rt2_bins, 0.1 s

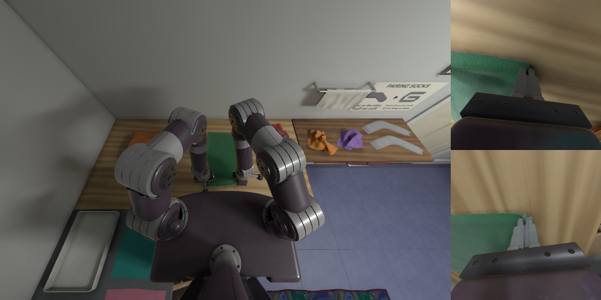R 282 -80 822, 7 3 -100, -100 0 -7, 4. L 276 106 823, 6 -2 -100, -1 100 -2, 4. Base. Head 0 60. Camera 9 0 1650, 50 0 -87, 0 -100 0

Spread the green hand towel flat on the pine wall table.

0 126 128 128 128 128 128 255 128 130 128 128 128 128 255 128 128 128 128 128
